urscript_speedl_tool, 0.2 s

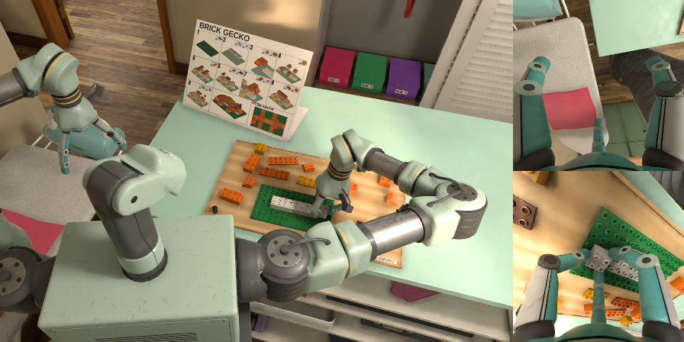R 202 931 658, -13 99 -5, -96 -11 27, 31, tips 0 -22 145, 22 13 146, -21 12 146. L -409 735 702, 0 100 0, 100 0 7, 142, tips 0 82 147, 71 -41 147, -71 -41 147. Base. Camera 970, 1 76 65, 100 -2 0

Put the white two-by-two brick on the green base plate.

speedl(in_tool([0.008, 0.005, 0.007, 0.00, 0.00, 0.00]), a=5) # right
rq_move(226) # right
set_thumb([0.000, -0.006, 0.005]) # right
set_index([-0.009, 0.002, 0.000]) # right
set_middle([0.000, 0.000, 0.000]) # right
speedl(in_tool([0.000, 0.000, 0.000, 0.00, 0.00, 0.00]), a=5) # left
rq_move(0) # left
set_thumb([0.000, 0.000, 0.000]) # left
set_index([0.000, 0.000, 0.000]) # left
set_middle([0.000, 0.000, 0.000]) # left
set_base([0.000, 0.000, 0.00])
